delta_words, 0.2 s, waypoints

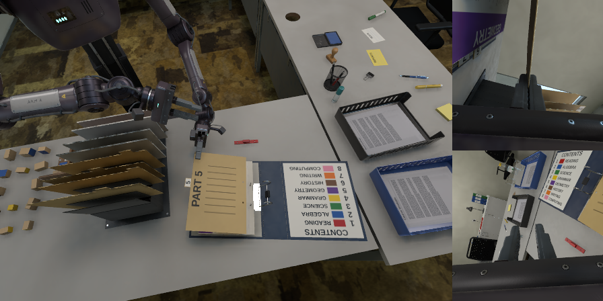R -120 518 395, 92 37 -11, -38 82 -43, 22. L -152 762 364, -7 -2 -100, 22 -98 0, 1. Base. Camera 1616, -5 89 46, 100 5 0

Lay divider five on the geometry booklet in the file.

R right 10 down 10 near 30 tipnear 5 ccw 8 tipleft 1 close 9 L right 24 near 2 tipaway 0 close 1 B500501500
